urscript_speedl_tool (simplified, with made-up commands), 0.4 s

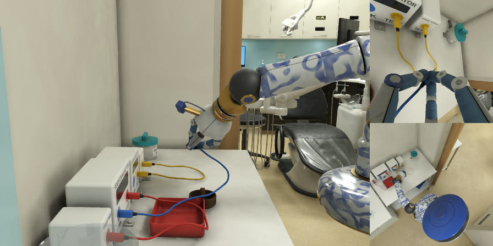R 24 242 922, -42 65 64, 55 -38 74, 6, tips 0 -14 146, 4 2 145, -13 7 146. Base. Camera 1269, 0 20 98, 100 0 0

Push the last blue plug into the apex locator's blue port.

speedl(in_tool([0.026, -0.073, -0.003, 0.43, 0.35, -0.44]), a=5)
rq_move(255)
set_thumb([-0.003, 0.004, -0.001])
set_index([0.000, 0.000, -0.003])
set_middle([0.000, 0.000, 0.000])
set_base([0.000, 0.000, 0.000])
